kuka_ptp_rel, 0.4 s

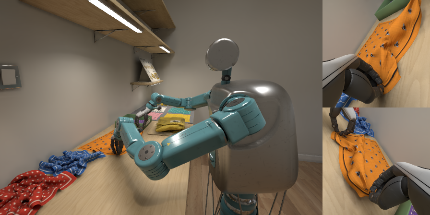R joints 65 52 -47 104 60 -68 16, 586 -252 847, 1 1 -100, 91 42 1, 0, tips 16 43 122, 21 56 124, 4 57 124. L joints 72 17 -62 81 45 -63 19, 630 20 793, 3 -2 -100, -81 59 -4, 3, tips 16 -42 121, 21 -58 123, 4 -61 124. Torso joints 194. Base. Camera 251 741 1220, 19 -96 -22, -98 -20 1

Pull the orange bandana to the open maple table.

R: PTP_REL {A1 0.31, A2 -0.12, A3 0.05, A4 -0.04, A5 0.12, A6 -0.32, A7 0.01}
R: GRIP(0.1)
L: PTP_REL {A1 0.13, A2 0.22, A3 0.13, A4 0.67, A5 0.06, A6 -0.51, A7 0.27}
L: GRIP(0.3)
L: SET_thumb({thumb_x 0.0, thumb_y -1.4, thumb_z 0.1})
L: SET_index({index_x 0.0, index_y 0.9, index_z -0.9})
L: SET_middle({middle_x 0.0, middle_y 1.0, middle_z 0.0})
